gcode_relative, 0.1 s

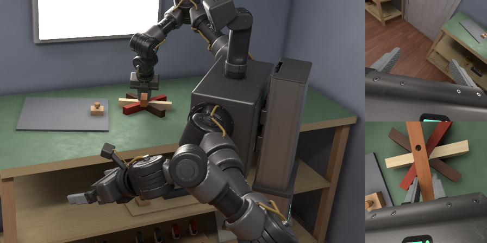R 479 -428 77, 14 -42 -90, -95 -31 0, 26. L 253 538 272, 81 -32 -50, -32 -94 10, 110. Base. Camera -222 1559 983, 23 -87 -43, -95 -29 8

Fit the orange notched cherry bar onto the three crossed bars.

T1 G91 G1 X0.2 Y-0.1 Z-3.8 A0.0 B0.0 C0.0 S0.9
